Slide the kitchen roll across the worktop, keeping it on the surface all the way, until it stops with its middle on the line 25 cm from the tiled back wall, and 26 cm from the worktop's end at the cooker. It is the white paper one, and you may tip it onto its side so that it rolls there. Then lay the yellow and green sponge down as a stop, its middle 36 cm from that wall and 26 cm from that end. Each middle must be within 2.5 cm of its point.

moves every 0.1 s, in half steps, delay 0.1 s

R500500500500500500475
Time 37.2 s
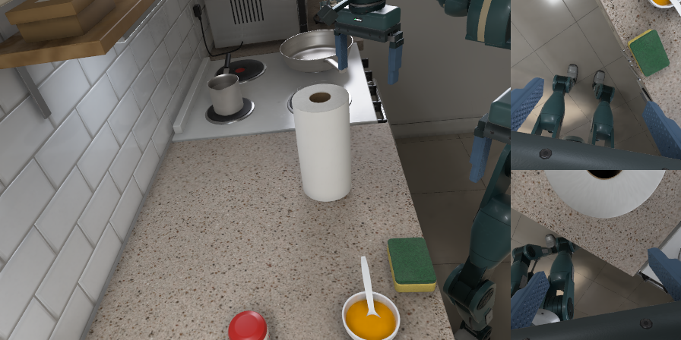C538 R539595436499600500436499577110e555560506 L568599344501600500437500577110e627555300

R499512504e509496506 L510500492
R499532514500498502500e529490519 L525500481
R497554524499494504500 L542500466
R495578534497494503500 L560500452
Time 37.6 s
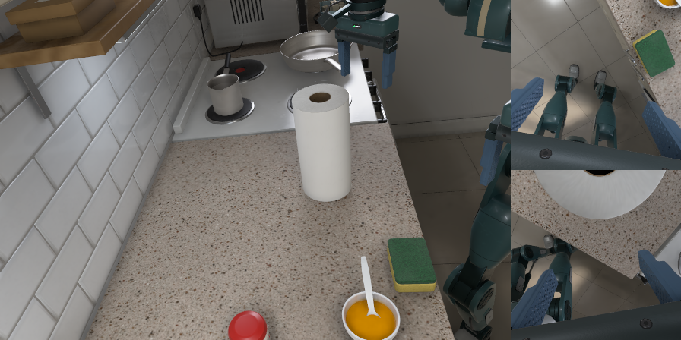C538 R538602439498600500435499576085e561557510 L573600340500600500437500577110e632555296

R493594539497494503500 L570500442
R493602539497492503500 L573500440
R491598533492492506500 L563500448
R487582520487494513500 L542500466
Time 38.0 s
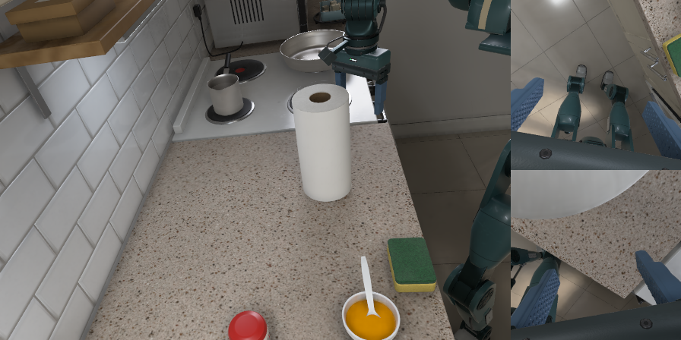C538 R537623446496600495431500572085e572550513 L588600328500600500437500577110e649558287

R486566507482496518500 L525500481
R484552498478498524500 L510500492
R484542490475498527500
R483536486473498527500
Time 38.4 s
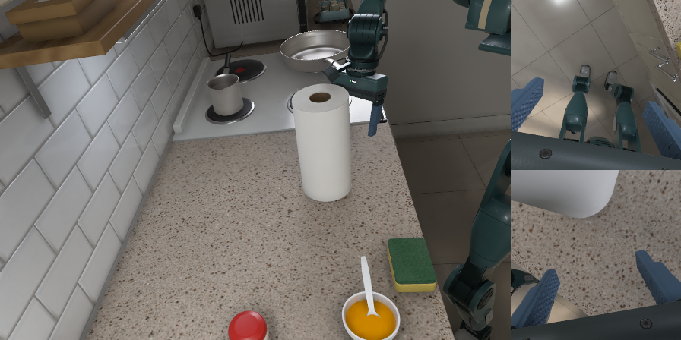C538 R533636446479596479429500571085e577548515 L591600326500600500437500577110e653558285

R481536483473498527500
R482534482473498527500
R482532482473498527500
R483528484476498525500e523568526
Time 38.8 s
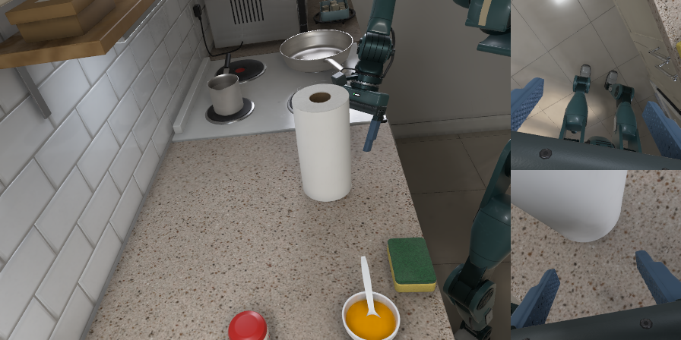C538 R529643442462583460429500570085e579554517 L591600326501600500437500577110e653558285

R487524485479498520500e525570524 Le502490502
R494516490487498513500e521550515
R497510495494498507500e513532507
Re505512503
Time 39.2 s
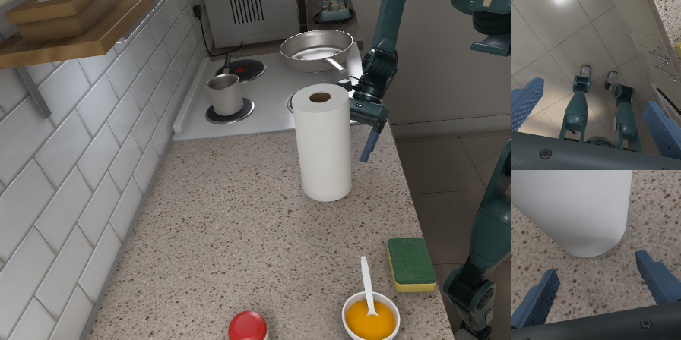C538 R527647440453573451427500569085e583566521 L591599326501600500437500577110e653557286

hold
R502500500500500500500
hold
R500500500
